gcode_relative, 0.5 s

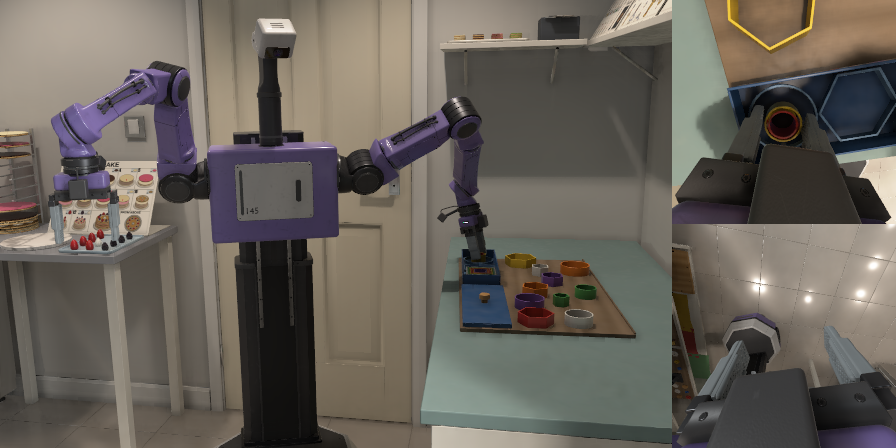R 521 -389 1064, 0 0 -100, 0 -100 0, 94. L -73 628 821, 15 19 -97, 79 -61 0, 49. Camera 1881 -90 1344, -97 14 -20, 14 99 -2

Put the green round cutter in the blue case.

T2 G91 G1 X7.5 Y2.8 Z32.7 A-0.7 B0.4 C1.0 S47.6
